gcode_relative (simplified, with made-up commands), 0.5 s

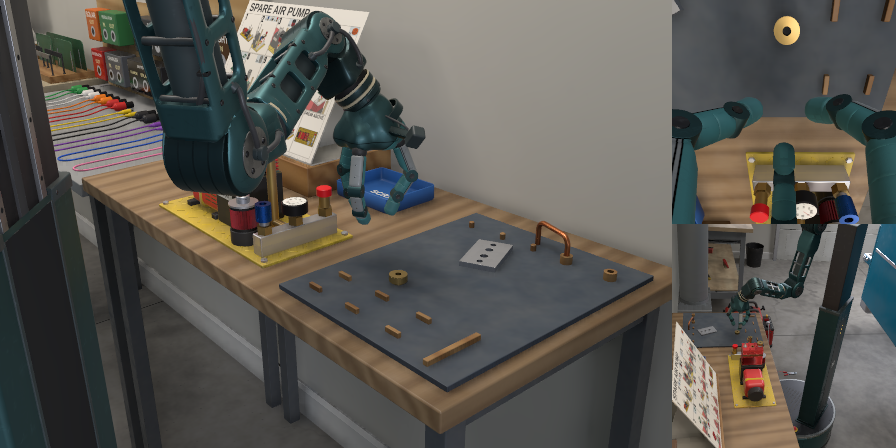R 267 325 97, 0 1 -100, -99 -16 0, 38, tips 0 -27 153, 24 14 153, -24 14 153. Base. Camera 253 -648 468, -3 93 -38, 100 2 -3

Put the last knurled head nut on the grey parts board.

G91 G1 X-49.0 Y66.0 Z68.5 A0.0 B0.0 C0.0 S38.4
